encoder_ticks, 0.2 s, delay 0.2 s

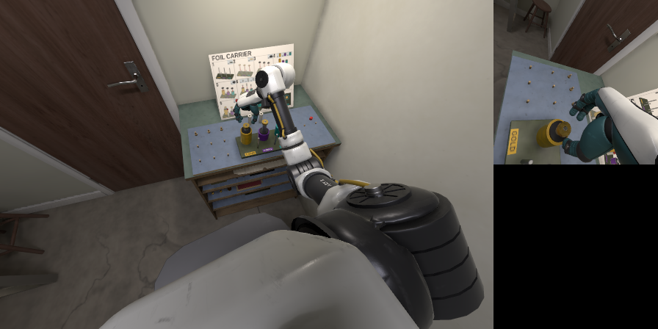R joints 30 19 99 46 -98 -34, 530 -256 166, 0 0 -100, 67 74 0, 38, tips 15 20 125, 24 74 126, 6 73 125, -10 40 65, -21 39 59. Torso joints 404. Base. Camera 59 -33 672, 47 -22 -86, -42 -91 0
2391,2267,3171,2574,928,1664,38,15,20,125,24,74,126,6,73,125,-10,40,65,-21,39,59,404,0,0,2048

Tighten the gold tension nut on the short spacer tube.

2374,2258,3136,2569,959,1615,38,15,21,124,24,74,126,6,73,125,-10,41,66,-21,39,59,404,0,0,2048
